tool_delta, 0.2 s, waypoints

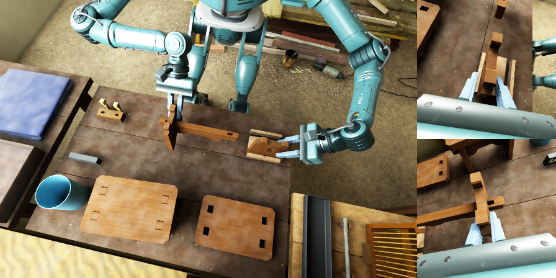R -92 589 342, -10 77 -63, -98 4 21, 16. L 253 624 240, -63 77 12, 19 0 98, 35. Base. Camera 1397, 3 92 40, 100 -3 0

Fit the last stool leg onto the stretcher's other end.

R501499498500501500484 L500500500500499500465 B500500500
